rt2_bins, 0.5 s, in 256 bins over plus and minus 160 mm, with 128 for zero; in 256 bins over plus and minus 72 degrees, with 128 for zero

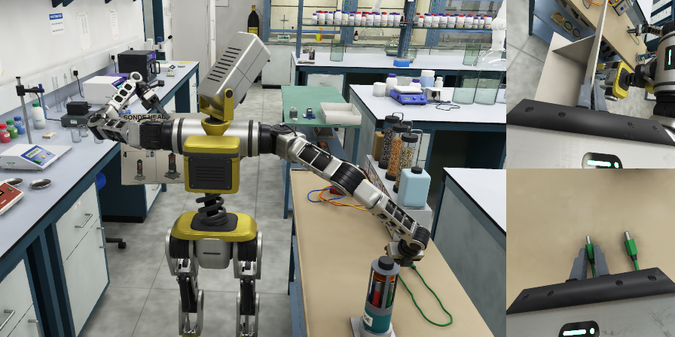R -81 -630 22, 56 9 -82, 10 -99 -4, 14. L 415 258 378, -25 -70 -67, -86 -15 48, 3. Base. Camera -1347 -176 886, 92 3 -38, 4 -100 2

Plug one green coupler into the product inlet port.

0 190 162 150 146 144 91 255 128 128 128 128 128 128 255 128 128 128
